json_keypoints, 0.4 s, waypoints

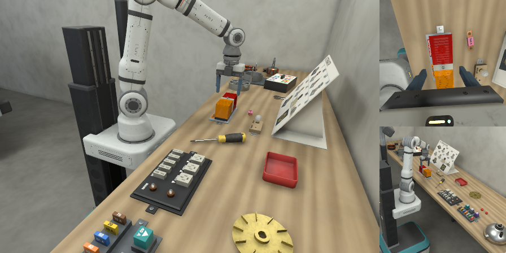R 393 239 113, 1 0 -100, 100 2 1, 82. Base. Camera 609 -700 423, -34 82 -46, 91 40 3
{"arm": {"points": [391.8, 238.6, 232.9, 341.9, 237.9, 112.4, 443.6, 239.5, 113.3]}, "base": [0.0, 0.0, 0.000]}

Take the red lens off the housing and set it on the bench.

{"arm": {"points": [393.0, 237.8, 180.0, 344.6, 237.3, 59.6, 443.3, 238.4, 60.4]}, "base": [0.1, 0.0, 0.000]}
